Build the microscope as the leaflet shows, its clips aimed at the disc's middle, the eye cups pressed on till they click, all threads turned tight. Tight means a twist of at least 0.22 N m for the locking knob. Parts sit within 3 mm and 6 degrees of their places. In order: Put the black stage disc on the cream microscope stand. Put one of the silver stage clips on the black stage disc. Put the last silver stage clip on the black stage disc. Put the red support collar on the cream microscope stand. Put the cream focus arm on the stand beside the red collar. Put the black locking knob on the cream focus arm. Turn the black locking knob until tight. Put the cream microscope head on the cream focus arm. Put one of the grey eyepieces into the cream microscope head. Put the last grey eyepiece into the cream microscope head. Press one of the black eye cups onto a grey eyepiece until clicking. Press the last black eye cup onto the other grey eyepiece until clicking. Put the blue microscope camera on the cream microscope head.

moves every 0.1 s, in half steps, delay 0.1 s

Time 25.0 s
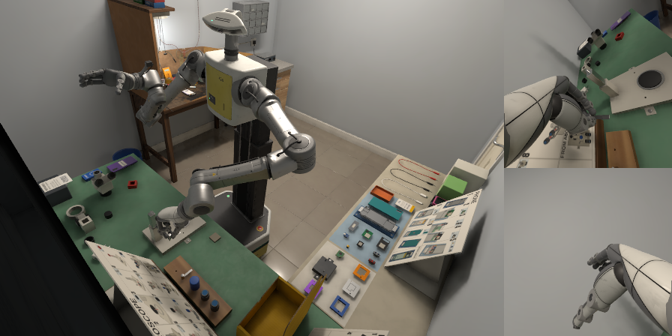C538 R368600478495496400404473506104t509490633i525612635m507613635r489613631e369679572 L436694399486597480592505460002t517459634i525443635m506439635r489453560e545619424

L464462598487546495500t499491497
L459498603497550488500t499492497e445520480
L460538595508548481500t499492497
L463564586516544476500t499492497
L466578578519540476500t499491497
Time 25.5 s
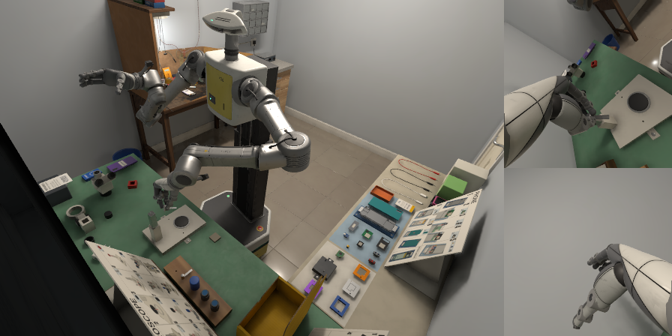C538 R368600478495496400404473506104t509490633i525612635m507613635r489613631e369679572 L426692424486597482567496426002t517459633i525443635m506439635r489453560e531625420

L468580572520536478500t499491497
L476572559516528484500t498492497
L483562544513520489500t498492497
L491556529507512493500t498492497
L496550517504506498500t498492498
